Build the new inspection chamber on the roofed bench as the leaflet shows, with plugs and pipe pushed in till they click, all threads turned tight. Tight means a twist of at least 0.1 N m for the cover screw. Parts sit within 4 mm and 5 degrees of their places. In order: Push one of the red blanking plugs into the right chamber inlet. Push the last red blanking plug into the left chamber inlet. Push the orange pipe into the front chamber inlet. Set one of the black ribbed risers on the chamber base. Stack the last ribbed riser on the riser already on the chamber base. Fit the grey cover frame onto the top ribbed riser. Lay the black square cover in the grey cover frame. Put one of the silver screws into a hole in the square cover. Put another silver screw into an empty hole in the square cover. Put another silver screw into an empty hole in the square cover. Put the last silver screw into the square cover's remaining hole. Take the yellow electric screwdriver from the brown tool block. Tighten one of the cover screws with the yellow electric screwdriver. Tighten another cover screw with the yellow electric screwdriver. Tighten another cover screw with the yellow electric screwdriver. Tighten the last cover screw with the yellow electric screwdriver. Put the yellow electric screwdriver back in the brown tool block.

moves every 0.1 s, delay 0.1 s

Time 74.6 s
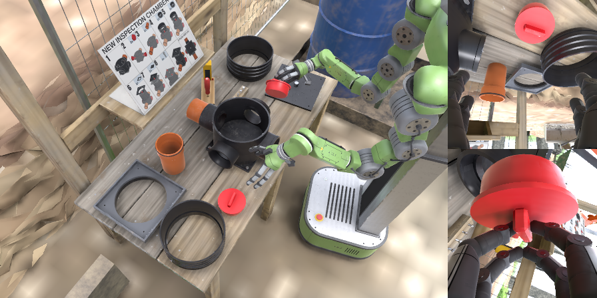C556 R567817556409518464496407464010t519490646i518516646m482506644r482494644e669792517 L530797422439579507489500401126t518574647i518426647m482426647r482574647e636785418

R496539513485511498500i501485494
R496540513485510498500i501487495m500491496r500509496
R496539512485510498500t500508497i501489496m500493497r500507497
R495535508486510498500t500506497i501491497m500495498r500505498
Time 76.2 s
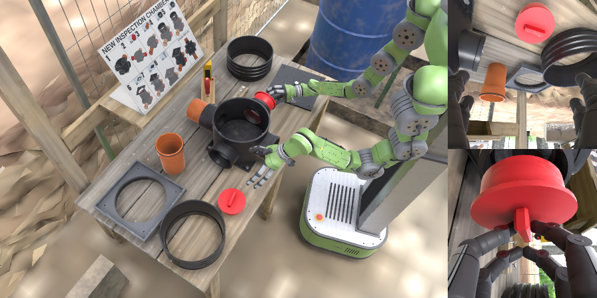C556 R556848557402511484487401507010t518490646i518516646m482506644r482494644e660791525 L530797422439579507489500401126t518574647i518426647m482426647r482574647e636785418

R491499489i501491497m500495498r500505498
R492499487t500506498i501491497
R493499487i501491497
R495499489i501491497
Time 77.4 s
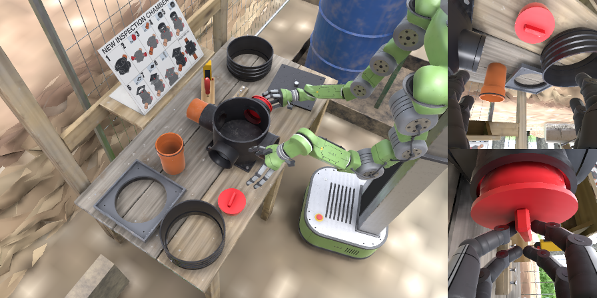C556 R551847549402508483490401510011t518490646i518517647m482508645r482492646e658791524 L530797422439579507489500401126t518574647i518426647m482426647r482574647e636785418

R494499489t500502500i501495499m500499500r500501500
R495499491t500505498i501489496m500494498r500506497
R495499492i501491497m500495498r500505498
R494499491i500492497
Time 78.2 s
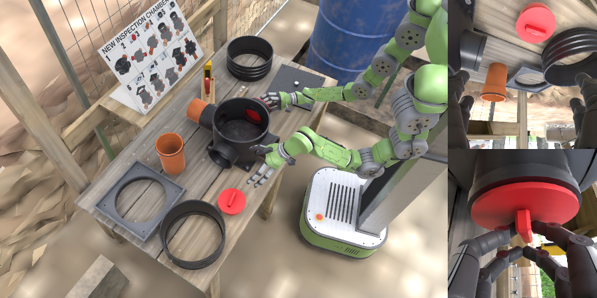C556 R548847544402508484490401512010t517491645i518517646m482506645r482494645e657791522 L530797423439579506489500401126t518574647i518426647m482426647r482574647e636785418

hold
Rt501510496i500482494m500489495r500511495
Rt501508497i500485495m500491496r500509496
Rt501506497i500488496m500494497r500506497
R496499494t501505498i500489497m500495498r500505498
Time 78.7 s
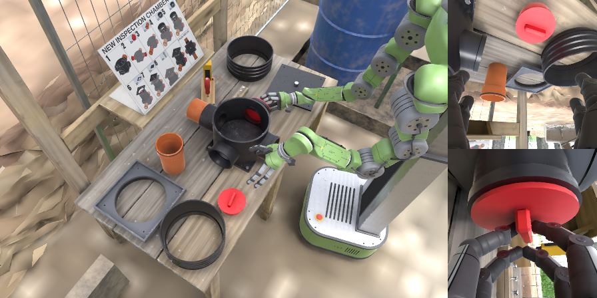C556 R548847544402508484490401512010t517492645i518518646m482506645r482494645e657791522 L530797423439579506489500401126t518574647i518426647m482426647r482574647e635785418

R498499497i500490497m500496498r500504498
R500499499t501508497i500486496m500492496r500508496
R501499501501499500500t501509497i500484495m500490495r500510495
hold
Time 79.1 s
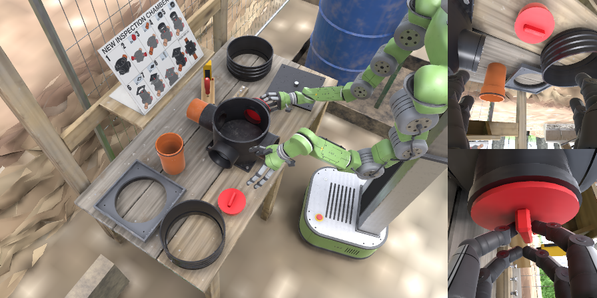C556 R548847544402508483490401511010t518492645i518517646m482506645r482494645e657791522 L530797422439579506489500401126t518574647i518426647m482426647r482574647e636785417

Rt501508497i500486495m500492496r500508496
Rt501506498i500489497m500495498r500505498
Rt500504498i500492498m500497499r500503499
Rt500503499i500495499m500499500r500501500
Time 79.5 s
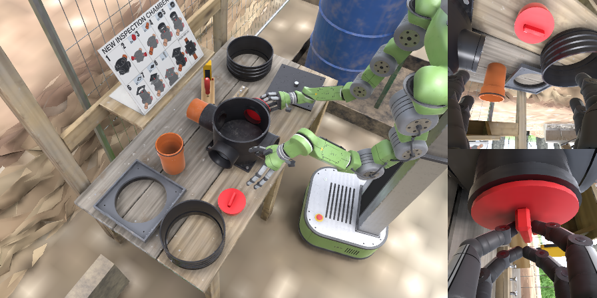C556 R548847545402508483490401511009t518492646i518517646m482506644r482494645e657791523 L530797422439579507489500401126t518574647i518426647m482426647r482574647e636785417

Rt500501499i500498499
Rt500500499i500500499m500500499r500500499
Rt500499500i500501500m500501500r500499500
Rt500498500i500501500m500502500r500498500
R501499501t500498500i500502500m500502500r500498500
Rt500493500i500506500m500507500r500493500
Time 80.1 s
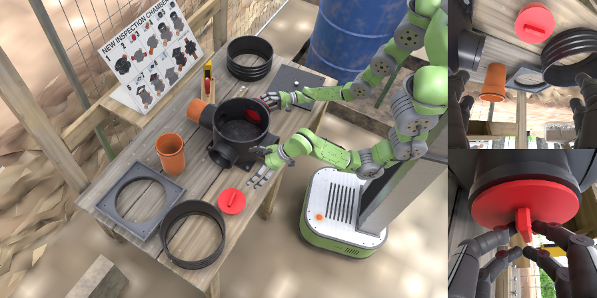C556 R548847545402508483490401511013t518490646i518519647m482508645r482492645e657791523 L530797422439579507489500401126t518574647i518426647m482426647r482574647e636785418

Rt500488500i500511500m500514501r500487501
Ri500508500r500487501
Ri500503500m500510501r500490501
Rt500497501i500499500m500505501
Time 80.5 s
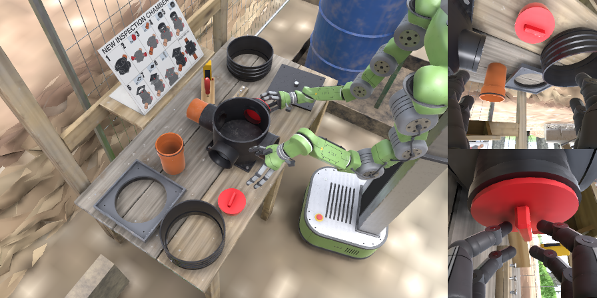C556 R548847545402508483490401511033t518479646i518527647m482519646r482481646e657791523 L530797422439579507489500401126t518574647i518426647m482426647r482574647e636785418

Ri500497500
R502499500i500497500
R507499504
R513499508
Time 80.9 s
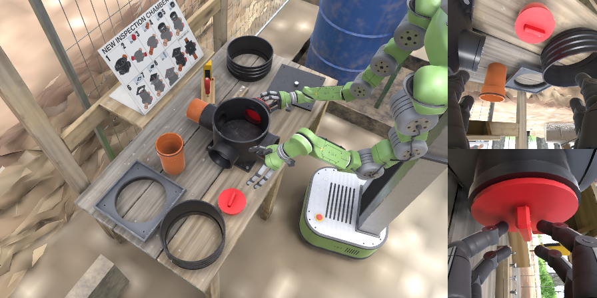C556 R549847545402508483490401511033t518476647i518525647m482523647r482477646e657791523 L530797422439579507489500401126t518574647i518426647m482426647r482574647e636785418

R519499511i500499500
R521499513
R519499511
R513498508
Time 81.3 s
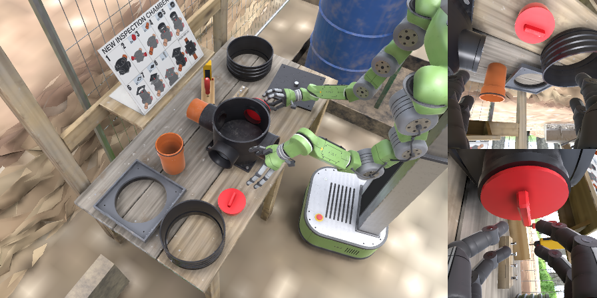C556 R556847550402508483490401511032t518476647i518524647m482524647r482477646e661791522 L530797422439579507489500401126t518574647i518426647m482426647r482574647e636785418

R507499504
hold
hold
hold
R501489500500501499500 L499504499500496500500t500497500i500503500m500503500r500497500
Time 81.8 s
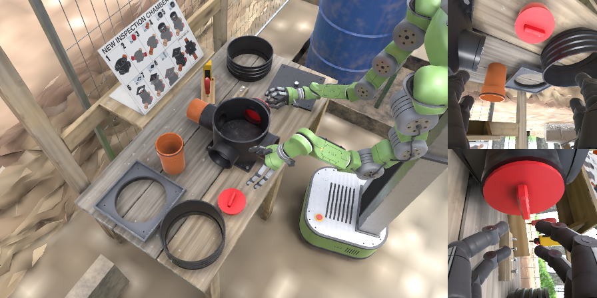C556 R559847552402508483490401511032t518476647i518524647m482524647r482477646e662792522 L530797422439579507489500401126t518574647i518426647m482426647r482574647e636785418

R501477499501503497500 L497508499500493500500t500492500i500509500m500509500r500491500
R500464499502505496500 L495513498500489499500t500488500i500512500m500512500r500488500
R500454498502506495500 L493517498501486499500t500489500i500511500m500511500r500489500
R500447498501507495500 L492520498501483499500t500492500i500511500m500511500r500489500
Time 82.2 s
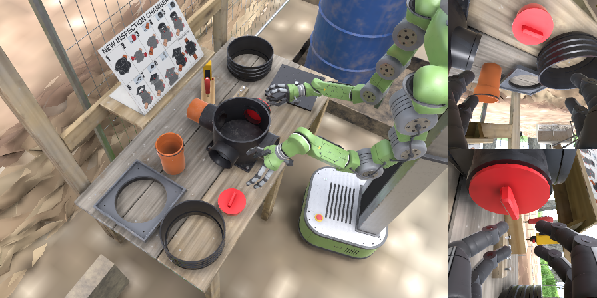C556 R559839552402512486486401510032t518476647i518524647m482524647r482477646e669793515 L528801421439579501498500400115t518566647i518435647m482435647r482565647e635786418

R500443499501508494500 L491521498500482500500t500494500i500511500m500511500r500489500
R499442499502508494500 L491522498500482499500t500495500i500511500m500511500r500489500
R497442499502507494500 L490521498501481499500t500495500i500511500m500511500r500489500
R491448497502508494500 L491521498501481499500t500493500i500511500m500511500r500489500
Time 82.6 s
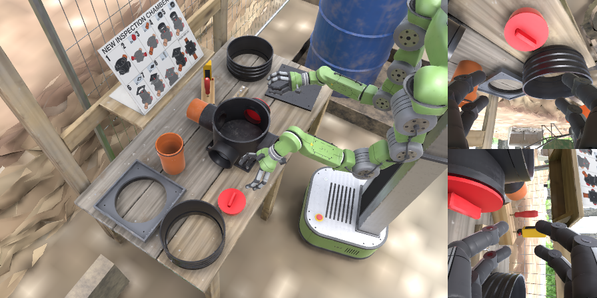C556 R558817551402522497478403509032t518476647i518524647m482524647r482477646e680792506 L524810420442580487523501403092t518556647i518448647m482448647r482552647e632786419

R483456495502508494500 L491521499501482499500t500492500i500511500m500511500r500489500
R474469493502508494500 L491520498500482499500t500491500i500511500m500511500r500489500
R468481493501507494500 L491520498500482499500t500491500i500511500m500511500r500489500
R471492493501505496500 L490520498501481499500t500491500i500505500m500505500r500495500
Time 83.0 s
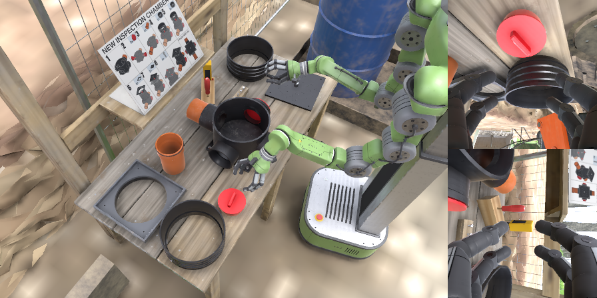C556 R551799550405530509471405509032t518476647i518524647m482524647r482476646e678791509 L520819419449582473549501413070t518547647i518461647m482461647r482539647e626786421

R480497495501504498500 L491521498501481499500t500491500i500505500m500505500r500495500
R491499497 L491521497501482499500t500493500i500501500m500501500r500499500
R498499499 L491521498501482499500t500490498i500518496m500518496r500482496
L490520498501482499500t500498500i500502500m500502500r500498500
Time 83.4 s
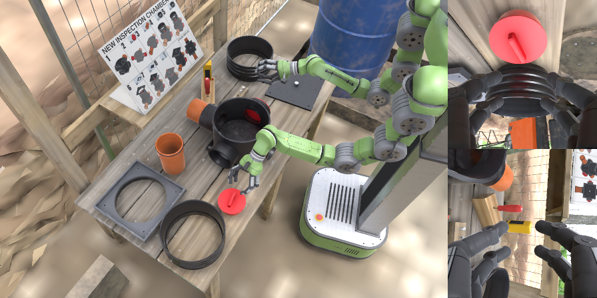C556 R542797548407534515467406510032t518476647i518524647m482524647r482477646e671790512 L516828418460583461570501429053t518536647i518467647m482467647r482533647e616784424

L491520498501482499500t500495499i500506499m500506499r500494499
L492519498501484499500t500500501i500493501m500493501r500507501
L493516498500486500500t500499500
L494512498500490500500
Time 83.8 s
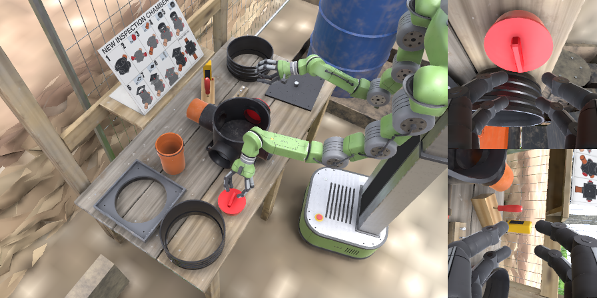C556 R542797548407534515467406510032t518476647i518524647m482524647r482477646e671790512 L512837417472584453586500449041t518531646i518474646m482474646r482526646e605780427

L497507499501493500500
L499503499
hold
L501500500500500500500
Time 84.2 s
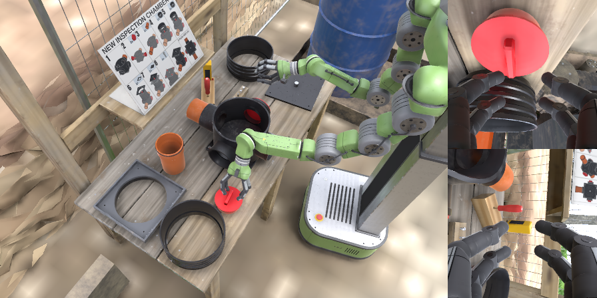C556 R542797548407534515467406510032t518476647i518524647m482524647r482477646e671790512 L510841416478584450591500459045t518531646i518470646m482470646r482530646e599777428

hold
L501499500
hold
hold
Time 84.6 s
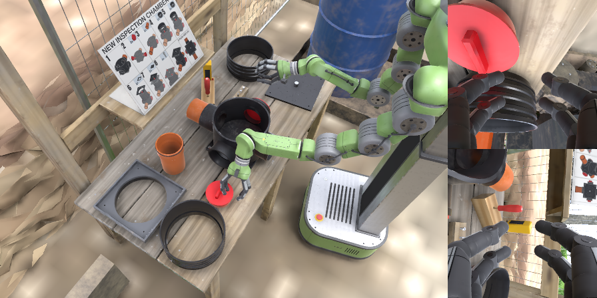C556 R542797548407534515467406510032t518476647i518524647m482524647r482477646e671790512 L510841416478584450591500459046t518531646i518469646m482469646r482531646e599777429

hold
L509494498
L517488495
L526482492
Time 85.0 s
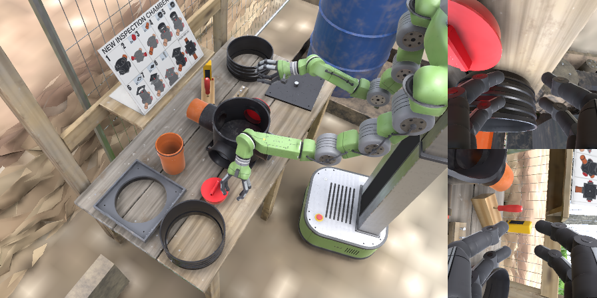C556 R542797548407534515467406510032t518476647i518524647m482524647r482477646e671790512 L511840416478584450591500459046t518531646i518469646m482469646r482531646e600777428

L532477490
L538474488
L540472487
L537474488
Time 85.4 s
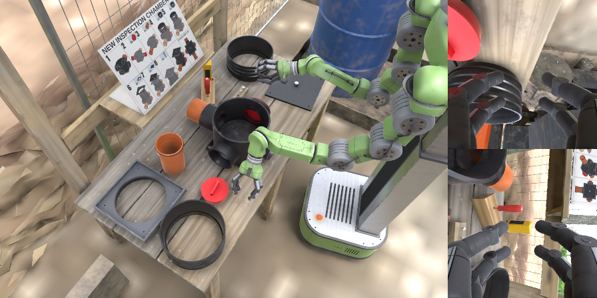C556 R542797548407534515467406510032t518476647i518524647m482524647r482477646e671790512 L524832412477584451591501459046t518531646i518469646m482469646r482531646e613783425

L531478490
L523484493
L516489495
L509494497
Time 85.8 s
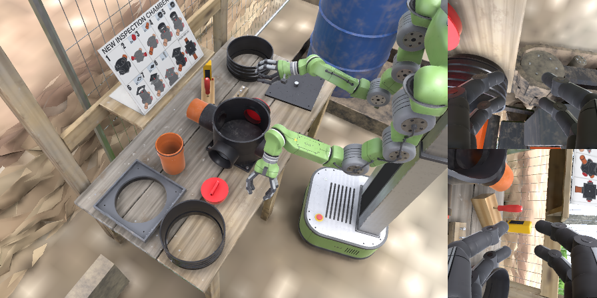C556 R542797548407534515467406510032t518476647i518524647m482524647r482477646e671790512 L537822408477584451591501459046t518531646i518469646m482469646r482531646e625784422

hold
hold
hold
hold
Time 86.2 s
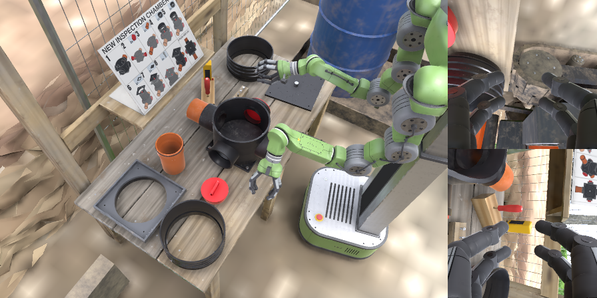C556 R542797548407534515467406510032t518476647i518524647m482524647r482477646e671790512 L539821407478584450591500459046t518531646i518469646m482469646r482531646e627784421

hold
hold
L501499501
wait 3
B500502498
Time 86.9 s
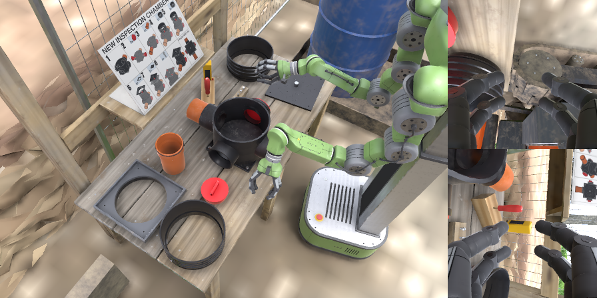C556 R542797548407534515467406510032t518476647i518524647m482524647r482477646e671790512 L539821408478584450591500459046t518531646i518469646m482469646r482531646e627784421

B502509492
L501500499 B504519482
R500499497500500499500 B506530472
B507539463
